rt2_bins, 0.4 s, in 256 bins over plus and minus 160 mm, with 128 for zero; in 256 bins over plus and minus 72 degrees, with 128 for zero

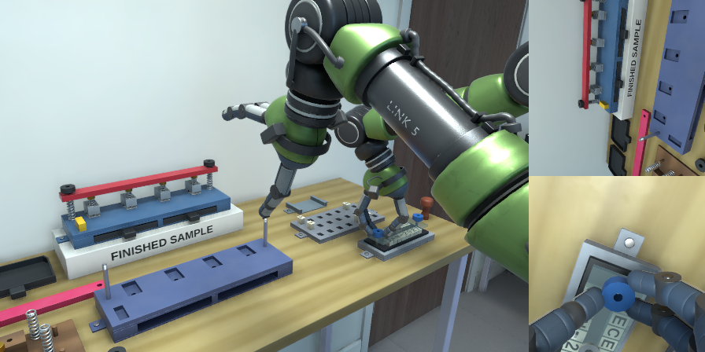R 571 -149 55, 1 -1 -100, 89 47 1, 14, tips 0 -17 144, 12 16 146, -12 13 146. L 520 221 290, 83 0 -55, -55 0 -83, 126, tips 0 75 145, 12 -74 147, -12 -74 147. Base. Camera 42 534 471, 77 -54 -34, -57 -82 2

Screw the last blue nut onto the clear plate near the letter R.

0 128 129 127 128 128 44 255 128 128 128 128 128 128 128 128 128 128 128 128 128 128 128 0 128 128 128 128 128 128 128 128 128 128 128 128
